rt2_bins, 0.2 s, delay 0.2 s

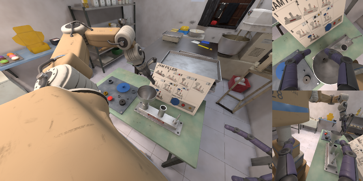R 349 -71 1096, -50 85 -14, 84 52 16, 126, tips 0 -74 146, 0 74 147. L 417 376 1049, 49 -13 -86, -22 -97 2, 37, tips 0 27 146, 0 -27 146. Base. Head 54 47. Camera 66 66 1438, 41 55 -73, 80 -59 0

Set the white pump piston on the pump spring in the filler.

0 128 128 128 128 128 128 0 128 128 128 128 128 128 108 165 118 128 124 156 179 128 128 128 128 128 128 128 128 128 128 128
